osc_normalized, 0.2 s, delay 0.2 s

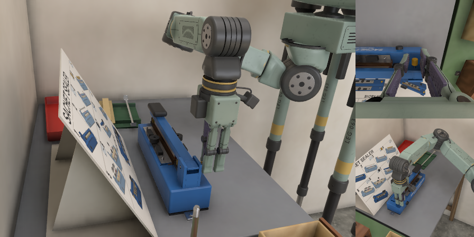R 634 163 868, 0 0 -100, 19 98 0, 25. Base. Camera 986 619 1201, -47 -79 -40, -87 48 7

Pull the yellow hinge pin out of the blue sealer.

[0.000, 0.000, 0.000, 0.000, 0.000, 0.000, 0.85, 0.000, 0.000, 0.000]
